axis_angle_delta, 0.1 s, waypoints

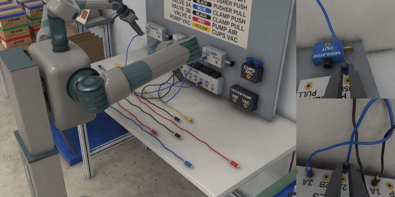R 712 112 68, 57 6 -82, -10 100 0, 13. L 679 490 222, 57 5 -82, -9 100 0, 13. Base. Camera -313 -1286 979, 43 74 -51, 85 -52 -3

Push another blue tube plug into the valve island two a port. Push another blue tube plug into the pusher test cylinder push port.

right position: 0.0 0.0 0.0; rotation: 0.38 -0.64 -0.67 0.2; gripper: 0.0
left position: 0.0 0.0 0.0; gripper: 0.0
base: 0.0 0.0 0.0
